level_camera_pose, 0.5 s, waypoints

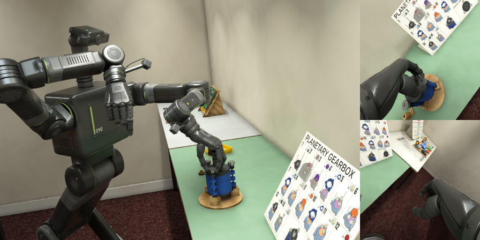R -182 275 1062, 0 100 0, 21 0 -98, 21, tips 15 22 124, 15 72 126, 6 44 74, -10 40 66, -22 39 59. L 49 486 1211, 0 100 1, -96 0 27, 19, tips 15 -29 124, 24 -63 125, 6 -62 125, -10 -43 56, -22 -42 51. Base. Camera 628, -3 24 97, 99 12 0
R454569516500600500521500402021t500500500i500500500m500500500r500500500l500500500 L512621553500600501404500527019t500500500i500500500m500500500r500500500l500500500 B500500500

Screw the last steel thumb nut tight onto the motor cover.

R455569516500600500521500402021i500499500l500499499 L512621553500600500465500594005t501489497i499507498m500504498l501501501
